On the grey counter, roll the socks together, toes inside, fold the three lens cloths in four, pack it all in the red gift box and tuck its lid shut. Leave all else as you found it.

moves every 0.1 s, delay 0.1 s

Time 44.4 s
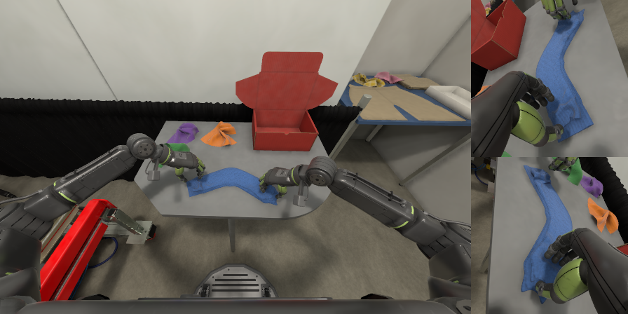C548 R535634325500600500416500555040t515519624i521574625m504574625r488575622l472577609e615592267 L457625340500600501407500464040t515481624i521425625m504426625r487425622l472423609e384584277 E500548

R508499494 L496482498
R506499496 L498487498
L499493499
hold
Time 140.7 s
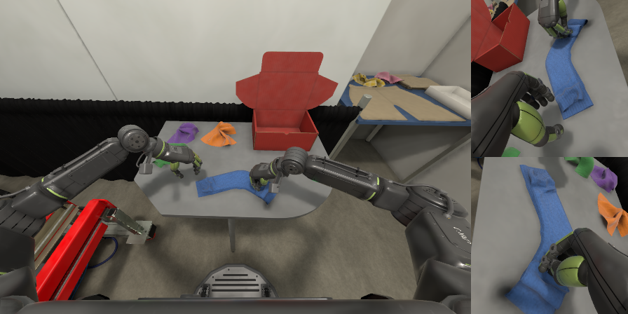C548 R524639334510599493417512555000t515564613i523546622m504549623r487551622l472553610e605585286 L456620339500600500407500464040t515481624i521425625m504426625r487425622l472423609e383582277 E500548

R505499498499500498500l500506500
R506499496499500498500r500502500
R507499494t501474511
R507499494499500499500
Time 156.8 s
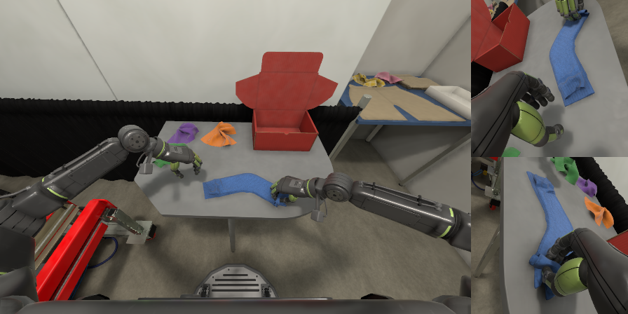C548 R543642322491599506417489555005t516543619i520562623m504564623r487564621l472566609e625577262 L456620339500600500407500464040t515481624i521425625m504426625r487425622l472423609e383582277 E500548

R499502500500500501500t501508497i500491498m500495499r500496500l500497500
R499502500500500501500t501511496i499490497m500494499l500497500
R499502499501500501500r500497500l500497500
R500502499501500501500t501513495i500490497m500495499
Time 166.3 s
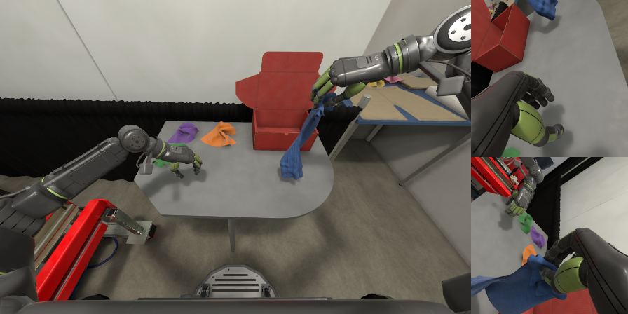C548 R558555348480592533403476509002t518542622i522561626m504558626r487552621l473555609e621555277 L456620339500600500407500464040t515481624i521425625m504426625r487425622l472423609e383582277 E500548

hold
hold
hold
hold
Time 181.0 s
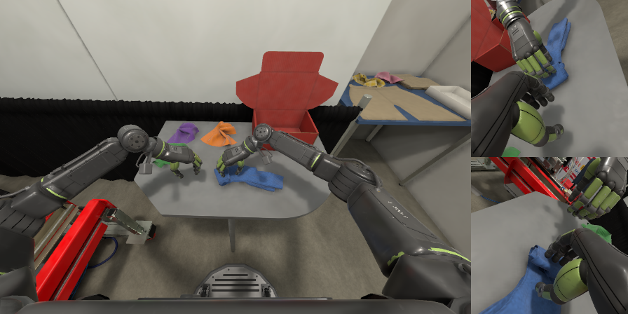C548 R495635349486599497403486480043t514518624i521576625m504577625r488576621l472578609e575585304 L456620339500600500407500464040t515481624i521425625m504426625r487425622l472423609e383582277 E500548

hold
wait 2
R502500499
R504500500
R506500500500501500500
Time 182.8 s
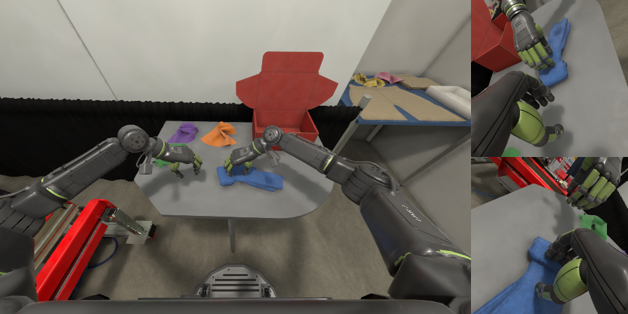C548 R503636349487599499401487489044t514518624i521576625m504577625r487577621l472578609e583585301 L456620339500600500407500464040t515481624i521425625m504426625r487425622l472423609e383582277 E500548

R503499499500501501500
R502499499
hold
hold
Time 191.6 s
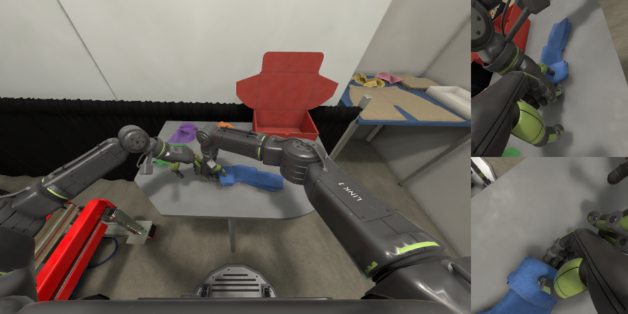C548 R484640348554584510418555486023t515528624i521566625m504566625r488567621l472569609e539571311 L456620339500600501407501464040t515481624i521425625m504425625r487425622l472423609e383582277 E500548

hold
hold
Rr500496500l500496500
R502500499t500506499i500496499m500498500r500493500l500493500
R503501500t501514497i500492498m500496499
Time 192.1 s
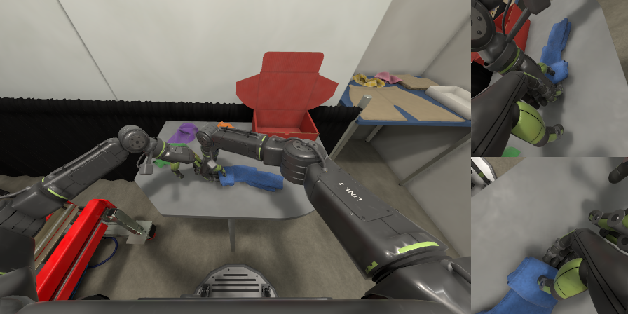C548 R484640348554584510418555486022t515529624i521565625m504566625r488564621l472566610e539571311 L456620339500600501407501464040t515481624i521425625m504425625r487425622l472423609e383582277 E500548

R503501500t501519494i499489497m500495498
R503500499t501516495m500496499r500498500l501498500
R503500499i500494498m500496499r500498500l501498500
R503500499r500498500
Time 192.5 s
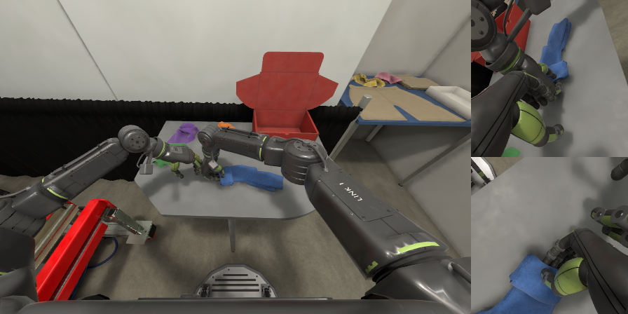C548 R485641348554584510418555486005t516541621i520559624m504561624r488560621l472562610e540572311 L456620339500600501407501464040t515481624i521425625m504425625r487425622l472423609e383582277 E500548

R503500499t501509497i500493498m500497499r500497500l500498500
R503501499l500498500
Ri499492498m500497499
R503500499t501510497r500499500l500498500
R504500500t501510496m500497500r500499500
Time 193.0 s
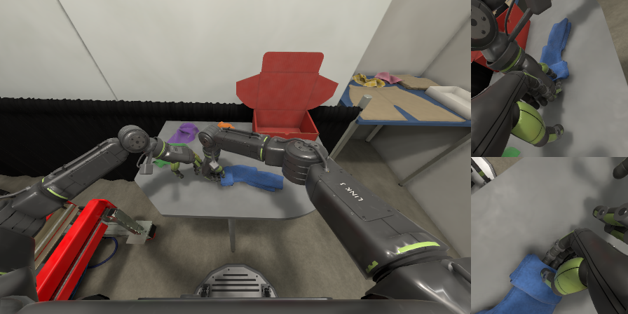C548 R486641349554584510417555486004t516541622i521559624m504560624r488557621l473559609e541572311 L456620339501600501407501464040t515481624i521425625m504425625r487425622l472423609e384582277 E500548

Rt501511496i500492498m500496500r500498500
Ri500491497l500499500
Rt501512496m500496499
Rt501513495i500490497m500496498r500498500l500498500
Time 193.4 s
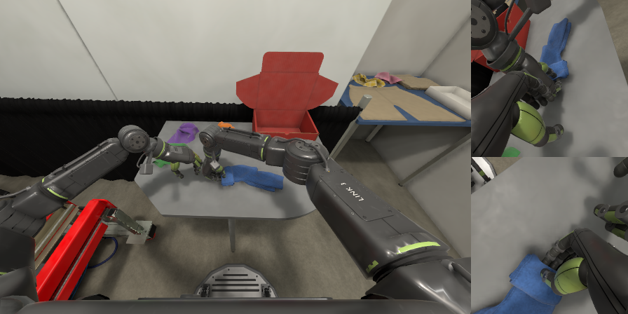C548 R486641349554584510417555486003t516541622i521558625m504558625r488556622l473557610e541572311 L456620339500600501407501464040t515481624i521425625m504425625r487425622l472423609e384582277 E500548

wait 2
Rm501496499
Rt501514495r500499500l500499500
R501499499500500501500m500495499
R502496499499500504500i499490496m500495498r500498500
R504493499498500508500i499489496
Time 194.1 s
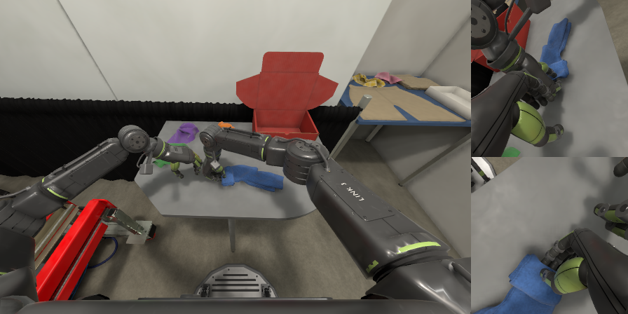C548 R486641349553584509417554486003t516541623i522558625m504558625r487554622l472555610e541572311 L456620339501600501407501464040t515481624i521425625m504425625r487425622l472423609e384582277 E500548

R505490499497501512500t501515494l500499500
R506489500497501514500
R507488500498501515500
R508488500498502515500
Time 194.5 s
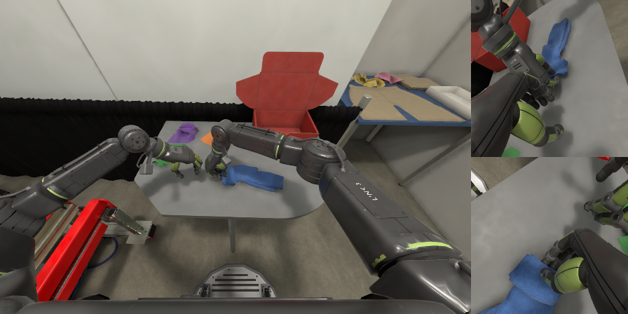C548 R488637349535594505408535485002t516541623i522558625m504558625r487553622l472554610e554574311 L456620339500600501407501464040t515481624i521425625m504425625r487425622l472423609e383582277 E500548

R509488500498503515500
R509489500498503515500
R511490501498504515500
R511492500498504514500
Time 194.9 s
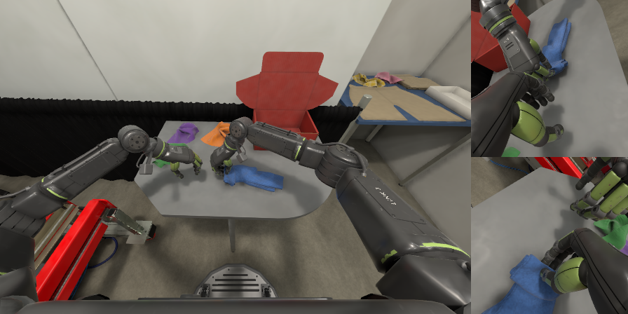C548 R490633349516599502402516489002t516541623i522558625m504558625r487553622l472554609e564576310 L456620339501600501407501464040t515481624i521425625m504425625r487425622l472423609e383582277 E500548

R512493500498504514500
R512495500499504515500
R513496501499505515500e525512488
R513497500499505515500
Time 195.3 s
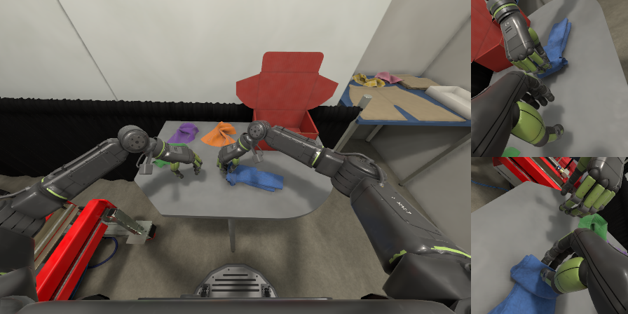C548 R494631349494600500400494495002t516541623i522558625m504558625r487553622l472554609e575582306 L456620339501600501407501464040t515481624i521425625m504425625r487425622l472423609e383582277 E500548

R513497500500504514500
R514498500500504514500
R514498500500505515500
R515500500500505515500
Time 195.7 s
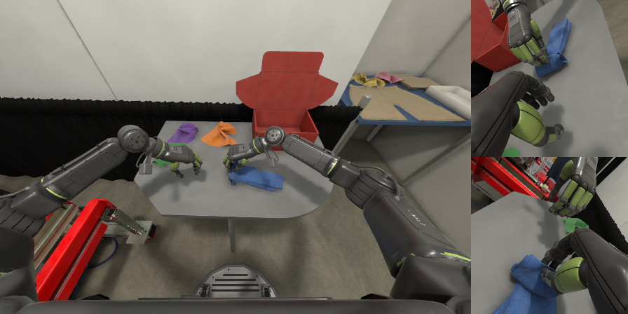C548 R499629350471596501404470503002t516541623i522558625m504558625r487553622l472554609e587589297 L456620339501600501407501464040t515481624i521425625m504425625r487425622l472423609e383582277 E500548

R514501500500505514500
R514502499500505514500
R514504499501506515500
R513506499502506514500
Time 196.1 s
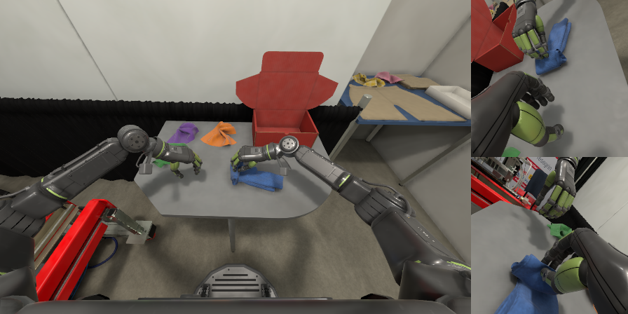C548 R504630350451587505414451510002t516541622i522558625m504558625r487553622l472554609e592598288 L456620339500600501407501464040t515481624i521425625m504425625r487425622l472423609e383582277 E500548

R513507499502506513500
R513507499502506513500
R512509500502505512500m500494498
R510509500502504510500
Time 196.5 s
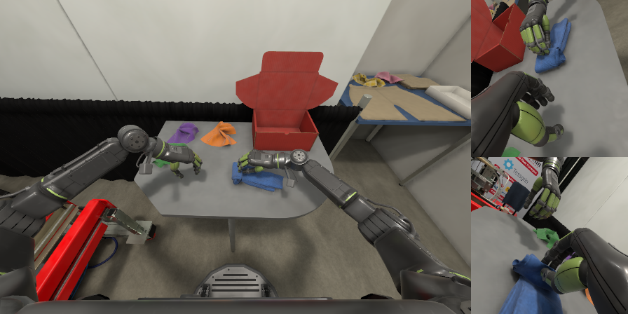C548 R509633350438577512424437514002t516541622i522558625m504558625r487553622l472554609e593604281 L456620339500600501407501464040t515481624i521425625m504425625r487425622l472423609e383582277 E500548

R507507499501503507500 L500499499
R504504499501502505500i499488496e499505494
R502501499
R501500499r500499500
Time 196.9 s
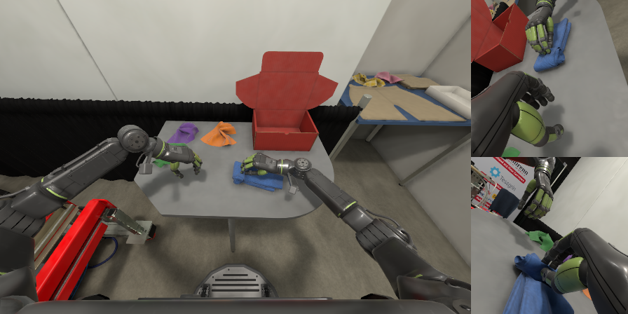C548 R511636351431571516431429516002t515541622i522558626m504558626r487553622l472554609e592609276 L456620339500600501407501464040t515481624i521425625m504425625r487425622l472423609e383582277 E500548

hold
Rl500499500
hold
hold
R499499499
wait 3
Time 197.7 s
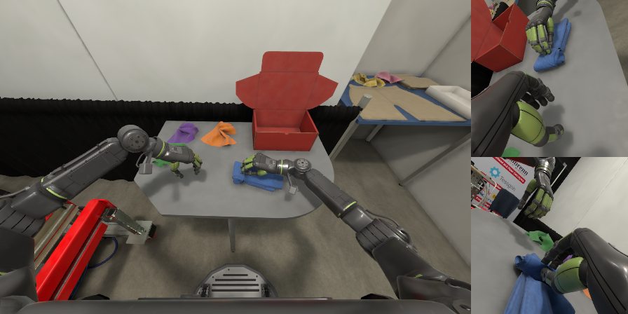C548 R511636351431571516431429516002t515541623i522558626m504558626r487552622l472553609e592609276 L456620339500600501407501464040t515481624i521425625m504425625r487425622l472423609e383582277 E500548

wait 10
R502500499500501501500
R503501499
R504502498500501501500
R504501498501501502500
R503502498501501502500
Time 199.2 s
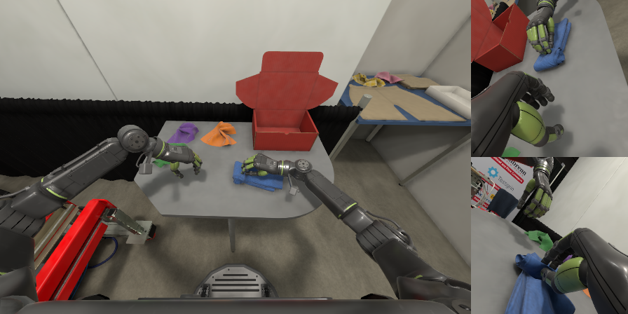C548 R512636351430570517432428517002t515541623i522558626m504558626r487552622l472553609e592610275 L456620339500600501407501464040t515481624i521425625m504425625r487425622l472423609e383582277 E500548

R503501499
R502500499500501501500
hold
R500500499
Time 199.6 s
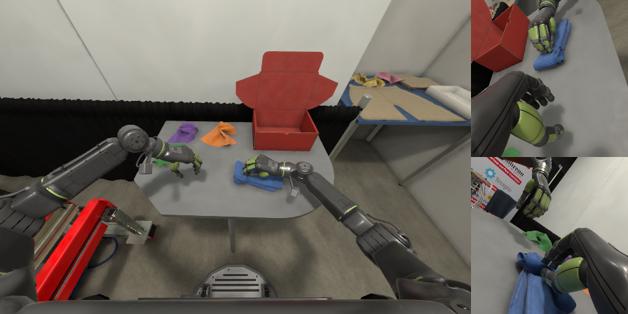C548 R513637350429568518434427517002t515541623i522558626m504558626r487552622l472553609e592611273 L456620339500600501407501464040t515481624i521425625m504425625r487425622l472423609e383582277 E500548

hold
hold
R501498499500500498500
R501498499499500495500
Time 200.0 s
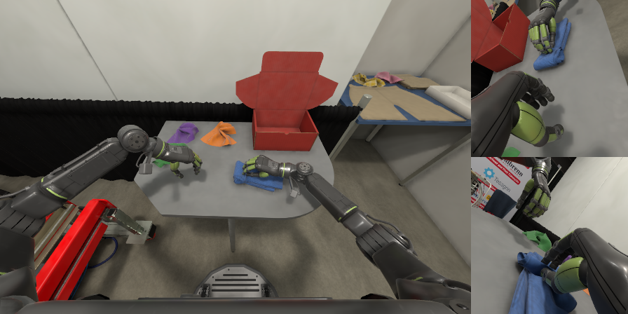C548 R513637350429568518434427517002t515541623i522558626m504558626r487552622l472553609e592611273 L456620339500600501407501464040t515481624i521425625m504425625r487425622l472423609e383582277 E500548

R501497499498500493500t501510497i499491497m501495498r500501499l500502500
R501497499498500491500t500499500i499498499m501500499r500506500l500506500
R502496499498499490500t500493502i499502500m500502500r500508500l500507500
R502496499498499490500t499490502i499505500m500505500r500509500l500509500
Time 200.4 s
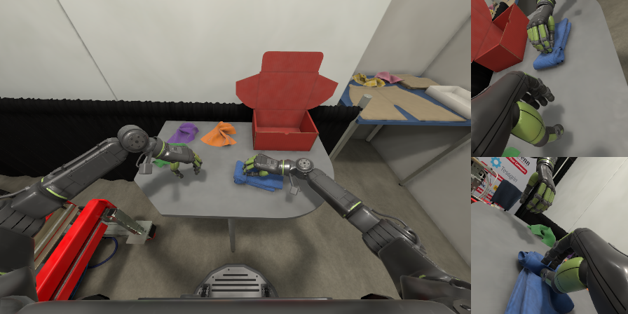C548 R513637350438576516426436519004t515540623i521558626m504559626r487555622l472556609e595607275 L456620339500600501407501464040t515481624i521425625m504425625r487425622l472423609e383582277 E500548

R501496499498500490500t500490501i500506500m500505500r500506500l500507500
R501497499498500490500i500505500m500505500r500505500l500507500
R502497499498500491500r500504500
R502497499498500490500t500497500i500503500m500503500r500504500l500505500
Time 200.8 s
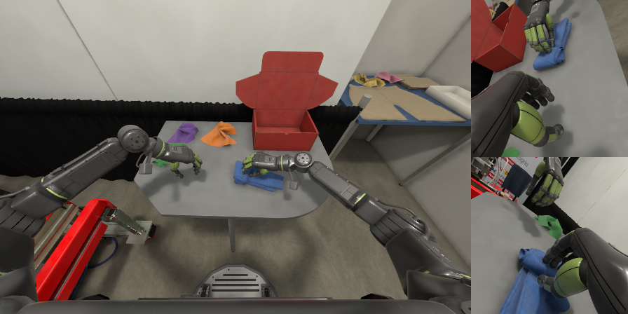C548 R514636350451586513416449521020t515529624i521564626m504565626r487564622l472566609e599600280 L456620339500600501407501464040t515481624i521425625m504425625r487425622l472423609e383582277 E500548

R502497499497500490500l500503500e505482512
R502496499497500490500t500496500i500504500m500503500r500504500l500504500
R503496499498500490500
R501497498498500491500t500496500i500503500m500503500r500503500l500503500
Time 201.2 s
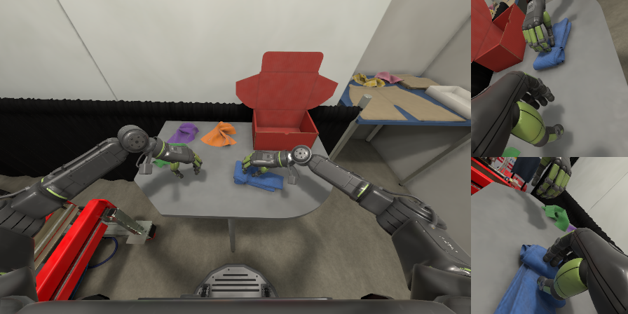C548 R516636350464593509410463523027t515526624i521568626m504568626r487568622l472571610e601593284 L456620339500600501407501464040t515481624i521425625m504425625r487425622l472423609e383582277 E500548

R501496499498500491500t500498500
R501496499498500491500t500498500i500502500m500503500r500502500l500502500
R500495499498499491500
R499495499498500492500t500498500i500502500m500502500r500502500l500502500
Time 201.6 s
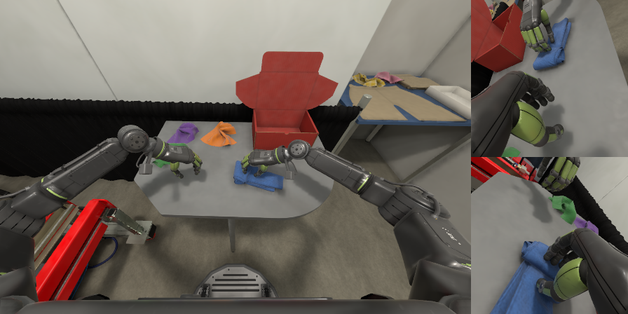C548 R517635349477597506406476524032t515524624i521570626m504571626r487571622l472573610e601588289 L456620339500600501407501464040t515481624i521425625m504425625r487425622l472423609e383582277 E500548

R500494499498500492500
R500494499498500492500t500498500m500501500r500502500
R500494499499500494500i500501500
R500496499499500495500
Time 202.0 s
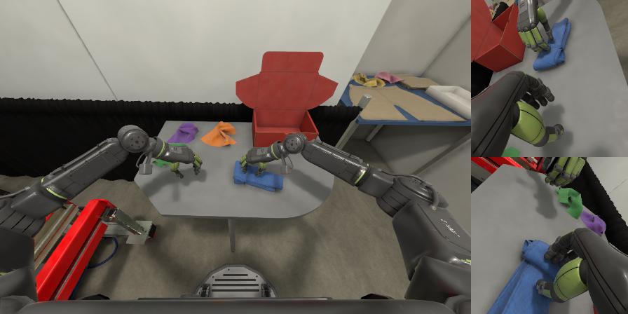C548 R517633349487599503404487524035t515522624i521572626m504572626r487573622l472574610e599585291 L456620339500600501407501464040t515481624i521425625m504425625r487425622l472423609e383582277 E500548

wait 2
R501499499
hold
R500498499r500499500
R498496499500500498500
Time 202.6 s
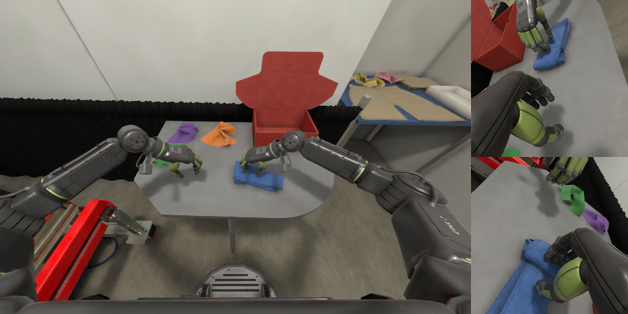C548 R517632349490599502404490524036t515521624i521572626m504572626r487573622l472574610e599583293 L456620339500600501407501464040t515481624i521425625m504425625r487425622l472423609e383582277 E500548

R496492500499499494500t500501500i500499500m500499500
R494488501498499491500
R493486501498499489500r500499500l500499500
R492484501498499488500t500501500i500499500
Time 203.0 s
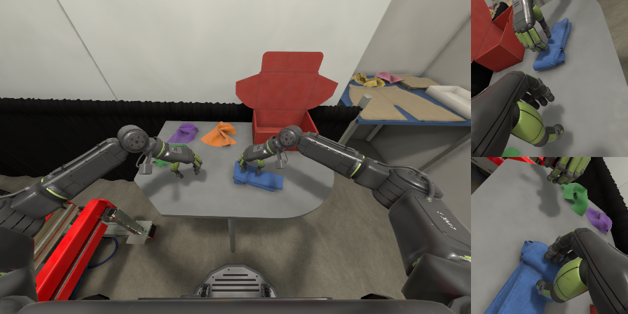C548 R516630350498600501403498524035t515522624i521572626m504571626r487572622l472574610e596580296 L456620339500600501407501464040t515481624i521425625m504425625r487425622l472423609e383582277 E500548

R493485501497498488500m500499500e481481518
R494488500498499491500i500499500
R496491500499499494500
hold
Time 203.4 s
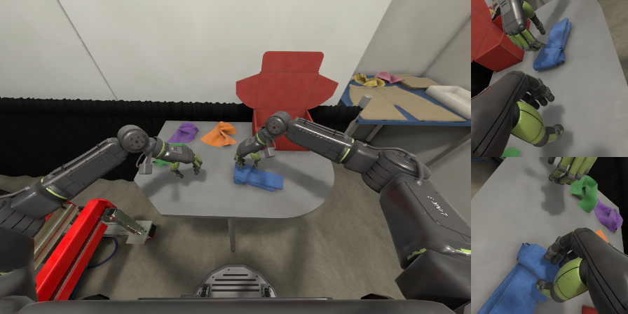C548 R513624350514599497403514522033t515523624i521571626m504571626r487571622l472573610e589573303 L456620339500600500407501464040t515481624i521425625m504425625r487425622l472423609e383582277 E500548

R500497499500500499500
hold
hold
R494500500499499497500
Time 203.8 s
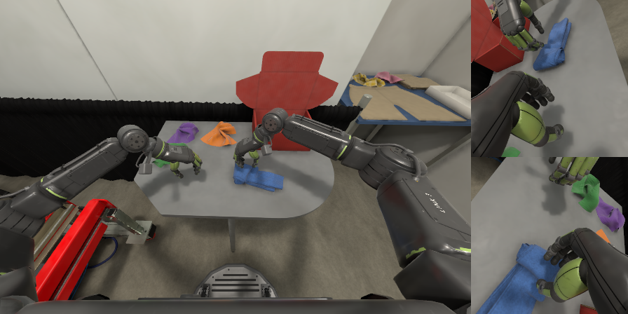C548 R513623350517599497404517521033t515523624i521570626m504570626r487571622l472573610e588572304 L456620339500600501407501464040t515481624i521425625m504425625r487425622l472423609e383582277 E500548

R487500502498498493500
R481501503498497489500
R479501503498496487500
R480502502498496486500
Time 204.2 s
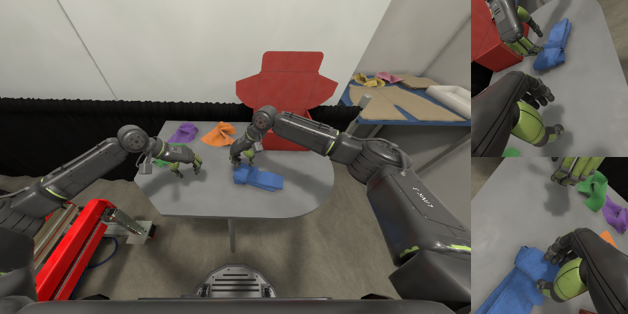C548 R507624351529596494406529517033t515523624i521570626m504570626r487571622l472573610e574569310 L456620339500600501407501464040t515481624i521425625m504425625r487425622l472423609e383582277 E500548

R483503502498497486500
R486507502498497486500
R488512501499497485500
R491517500499497487500
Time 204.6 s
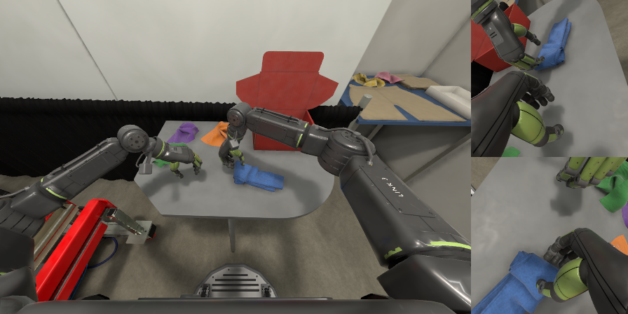C548 R501626353549587493414549511033t515523624i521570626m504570626r487571622l472573610e556567313 L456620339500600501407501464040t515481624i521425625m504425625r487425622l472423609e383582277 E500548

R493519500499498490500
R498520500500499494500
R502518499
R505513499
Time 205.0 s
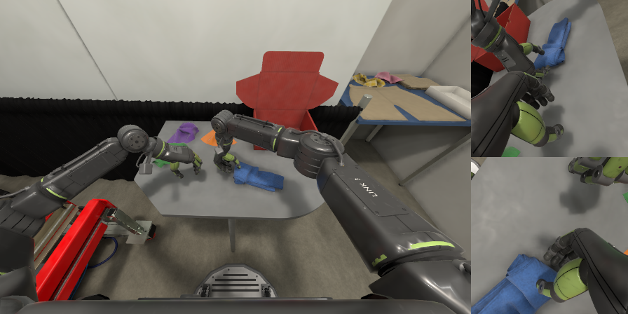C548 R499634353560580493421561508033t515523624i521570626m504570626r487571622l472573610e548570312 L456620339501600501407501464040t515481624i521425625m504425625r487425622l472423609e384582277 E500548

R505509499
R503504499
hold
R501499499
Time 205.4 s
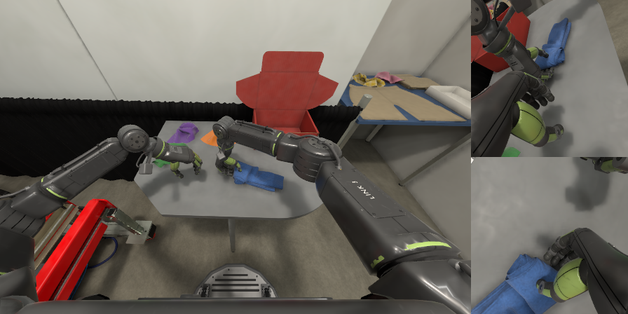C548 R500638353560580493421560508033t515523624i521570626m504570626r487571622l472573610e548571312 L456620339500600501407501464040t515481624i521425625m504425625r487425622l472423609e383582277 E500548

hold
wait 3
R502499499
hold
hold
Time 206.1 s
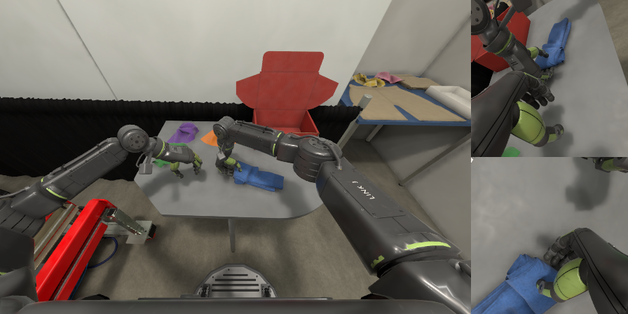C548 R500638353560580493421560508033t515523624i521570626m504570626r487571622l472573610e548571312 L456620339500600501407501464040t515481624i521425625m504425625r487425622l472423609e383582277 E500548

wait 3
R502500498
hold
R502500499
R502500499
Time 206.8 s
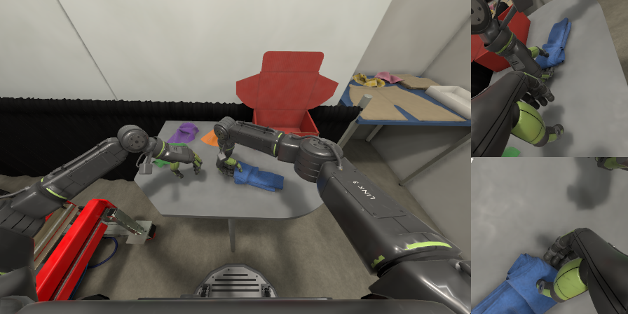C548 R500638353560580493421560509033t515523624i521570626m504570626r487571622l472573610e549572312 L456620339500600501407501464040t515481624i521425625m504425625r487425622l472423609e383582277 E500548

hold
R501500499
R501500499m500501500
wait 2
R502500499t500502500i500498500m500499500r500493500l501493500
R503501499t501509498i500495499m500498499
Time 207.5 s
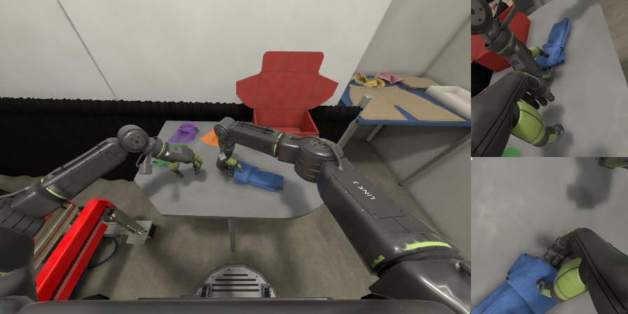C548 R501639353560580494421560509032t515523624i521570626m504570625r487571622l472573610e549572312 L456620339500600501407501464040t515481624i521425625m504425625r487425622l472423609e383582277 E500548

Rt501514497i500492498m500496499
R503500499t502519495i500489498m500495499r500497500l500497500
R503500498t501515496i500492498r500498500
R503500498t501511497i500493498m500496499r500497500l500497500
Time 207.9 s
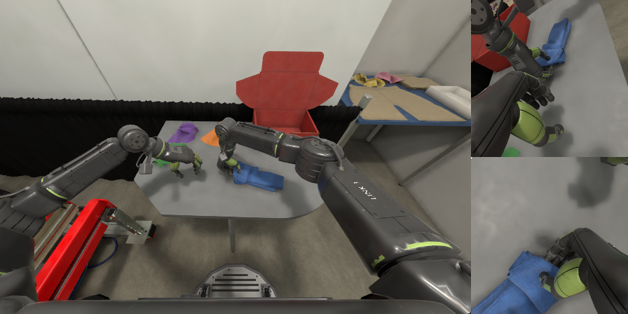C548 R501639353560580493421560508011t516538621i521562624m504564624r487564622l473566610e550572312 L456620339500600501407501464040t515481624i521425625m504425625r487425622l472423609e383582277 E500548

R503500499t501509497i499493498m500496499r500496500l500496500
R503501499m500496499
R503501499t501509497r500497500
R503501499t501510497i500492498m500497500l500498500
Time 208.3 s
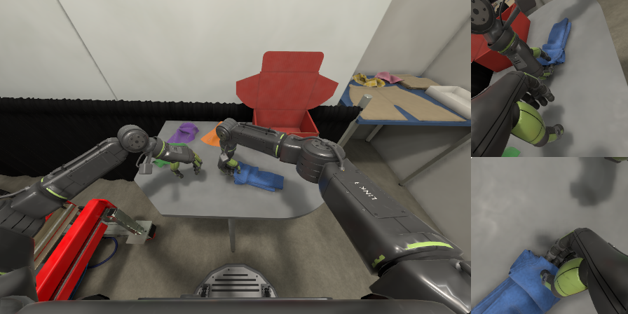C548 R502640353560580494421560508008t516538621i521561624m504562624r487561622l473562610e550572312 L456620339501600501407501464040t515481624i521425625m504425625r487425622l472423609e383582277 E500548

R504501499m500497500r500498500
Rm500497500
R504501499t501512496i500491498m500496499r500497500l500498500
hold
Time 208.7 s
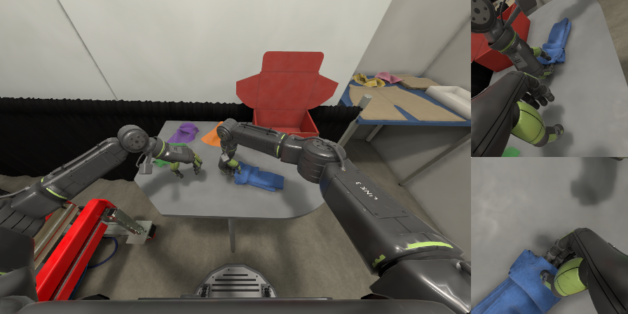C548 R503640353560580494420560508008t516538622i521561624m504560624r487559622l472560610e551572312 L456620339500600501407501464040t515481624i521425625m504425625r487425622l472423609e383582277 E500548

hold
R502500499t501513496i499491497m500496499r500498499l500499500
Rl500499500
Rt501514495i499490497
Rm501495499r501498500l500498500
hold
R501499499t501515495
Ri500489497m500495498r500498499
Rr500498499l500499500
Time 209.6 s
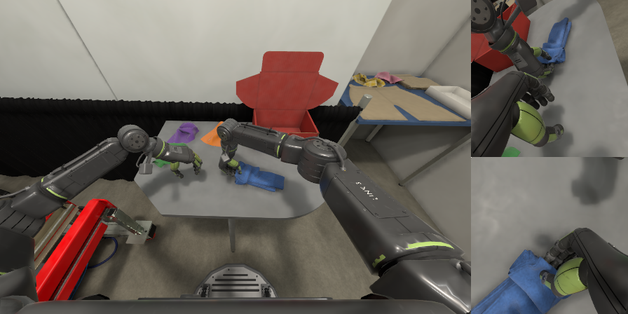C548 R503640353560580493421560508007t516537623i521560625m504559625r488556622l472556610e551573312 L456620339500600501407501464040t515481624i521425625m504425625r487425622l472423609e383582277 E500548

Rt501516494
Ri499489496m500494498r500497500
R502498499500500502500l500499500
R503495499500500506500
R505491498501501509500t501517494i499488496
R506488498502501512500
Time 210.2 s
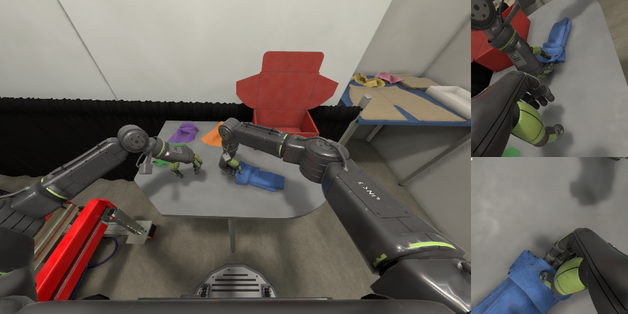C548 R503639353557582493418557508007t516537623i521559626m504558625r487554622l472555610e554573312 L456620339501600501407501464040t515481624i521425625m504425625r487425622l472423609e383582277 E500548

R507487498502501514500
R507487498501501515500t501517494r500498499l500499500
R508488498501501514500m501494498
R508488498502502514500t501517494
